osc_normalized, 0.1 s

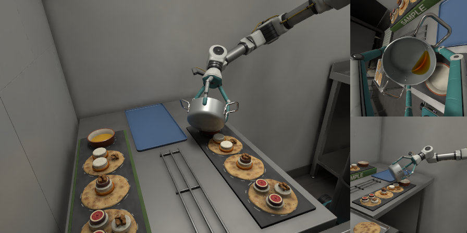R 632 -244 116, 53 67 -52, -33 -41 -85, 130, tips 0 -69 199, 62 37 200, -62 37 200. Base. Camera 996 431 499, -30 -84 -45, -93 37 -7

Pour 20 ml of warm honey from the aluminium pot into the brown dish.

[-0.012, -0.019, 0.000, 0.078, -0.067, -0.004, -0.31, 0.000, 0.000, 0.000, 0.000, 0.000, 0.000, 0.000, 0.000, 0.000, 0.000, 0.000, 0.000]
